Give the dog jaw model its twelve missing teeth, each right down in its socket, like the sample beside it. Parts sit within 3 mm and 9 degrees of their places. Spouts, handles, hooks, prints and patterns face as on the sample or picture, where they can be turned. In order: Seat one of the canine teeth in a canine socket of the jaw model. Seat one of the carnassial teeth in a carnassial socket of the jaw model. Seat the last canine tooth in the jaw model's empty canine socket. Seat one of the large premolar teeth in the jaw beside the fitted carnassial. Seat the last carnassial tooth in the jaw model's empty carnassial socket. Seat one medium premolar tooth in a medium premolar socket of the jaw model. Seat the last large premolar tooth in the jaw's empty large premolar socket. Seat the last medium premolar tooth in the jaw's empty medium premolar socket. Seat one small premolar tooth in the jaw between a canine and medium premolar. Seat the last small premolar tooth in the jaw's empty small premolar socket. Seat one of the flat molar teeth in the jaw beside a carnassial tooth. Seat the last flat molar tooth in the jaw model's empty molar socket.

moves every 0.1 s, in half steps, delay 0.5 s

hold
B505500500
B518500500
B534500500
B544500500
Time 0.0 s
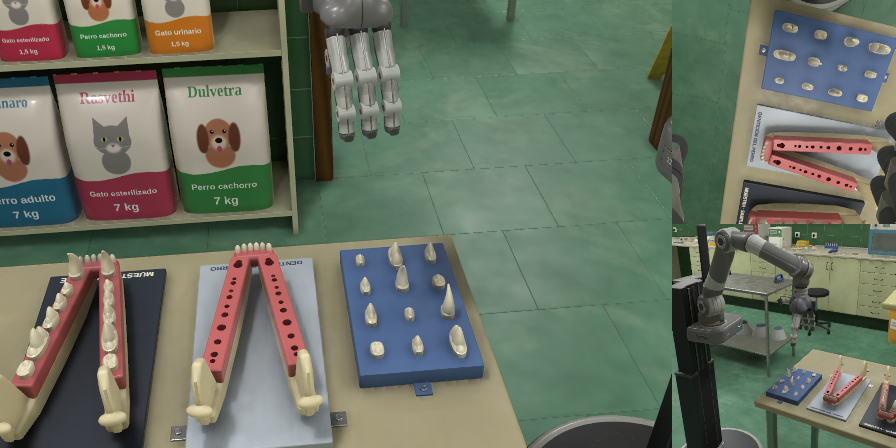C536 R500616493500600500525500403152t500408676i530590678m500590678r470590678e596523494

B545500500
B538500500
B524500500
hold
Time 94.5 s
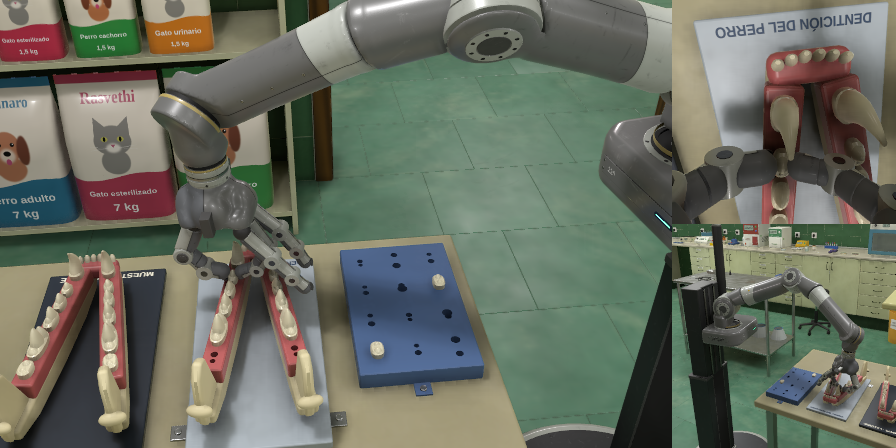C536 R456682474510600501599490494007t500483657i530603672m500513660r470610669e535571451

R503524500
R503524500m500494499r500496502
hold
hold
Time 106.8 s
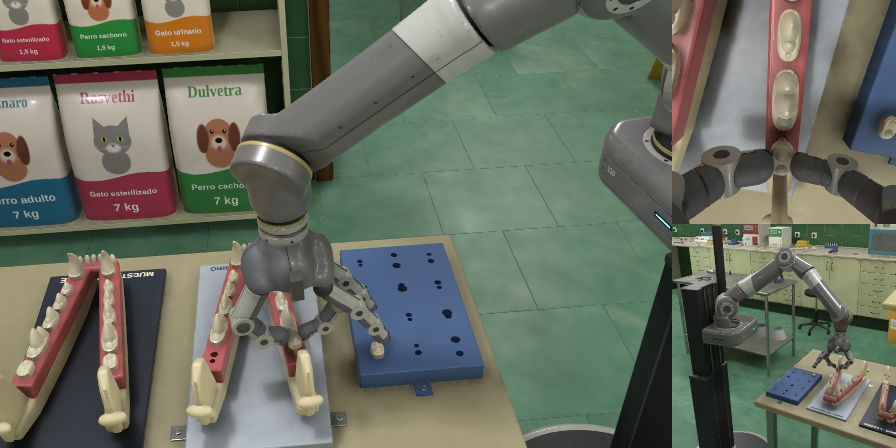C536 R480678437502600501597498526011t500480658i530610668m500515660r470610668e559552432

R502514501
R502516501
R502516501501500498500
R500500500500500500500
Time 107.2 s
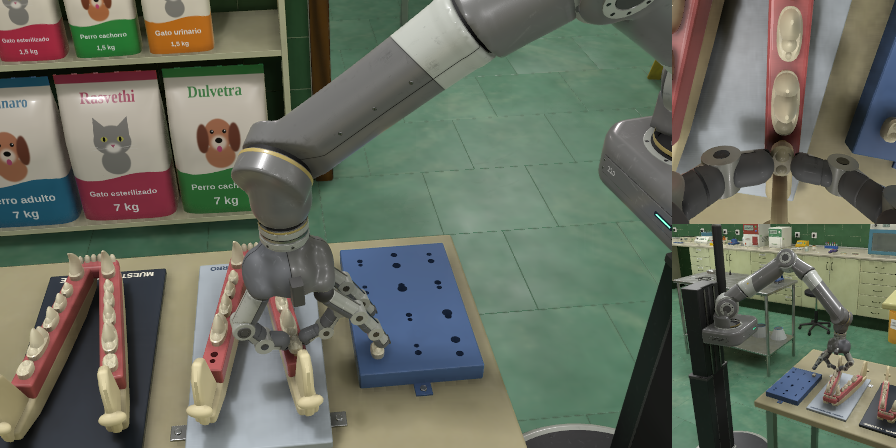C536 R480680437502600501597498526011t500480658i530610668m500515660r470610668e558553431

hold
hold
hold
hold
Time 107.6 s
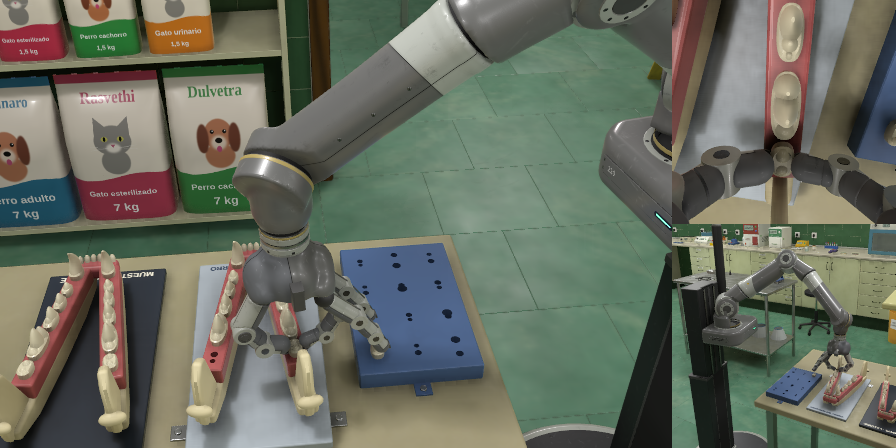C536 R480682437502600501597498526012t500480657i530610668m500515659r470610668e558554431

hold
R502500501501500498500m500497499
Rt500501500m500499500
R500500500t500499500m500501500
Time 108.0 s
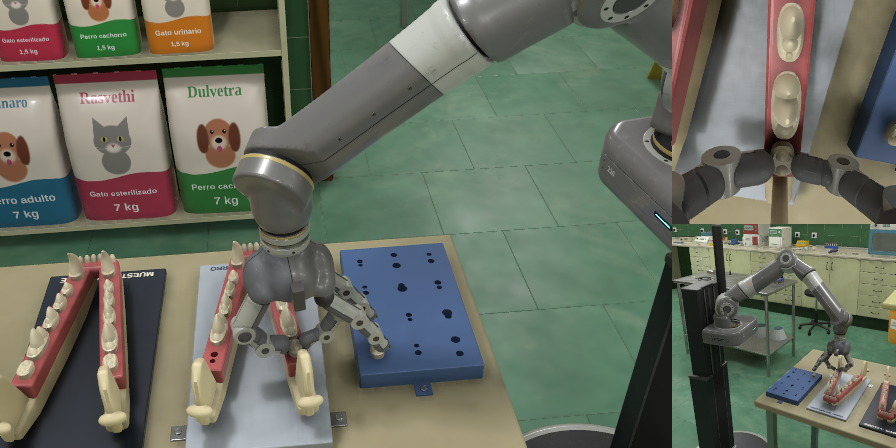C536 R480682437502600501597498526012t500481658i530610668m500515660r470610668e558554431

R500498500t500498500m500502500
R500492500t500496500m500504500
R502486501t500495500i500501499m500506500r500501499
R512480505500502500500t500497500i500507495r500507495
R526476510500504500500i500511492r500510493
R545482515501508498500m500502500
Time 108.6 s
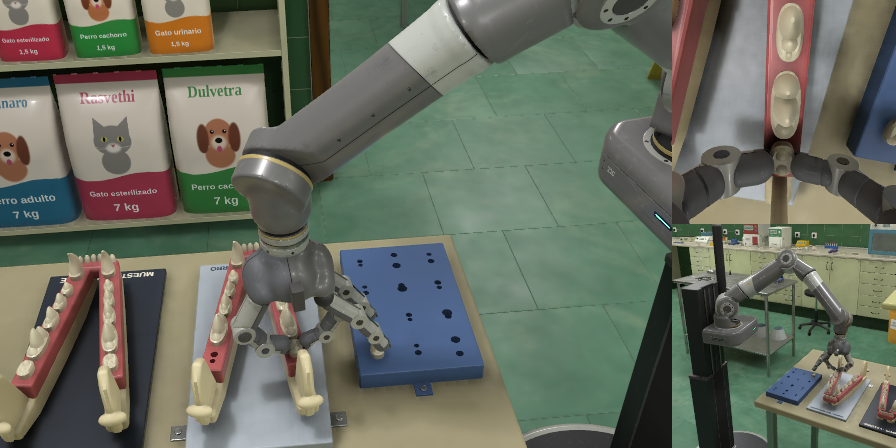C536 R480682437503600501597497526012t500480658i530610668m500515660r470610668e558554431

R558492519501510498500i500508494r500507495
R564506521500510497500r500506496
R565516523500512497500i500503497
R564526524501512498500i500501499r500502498
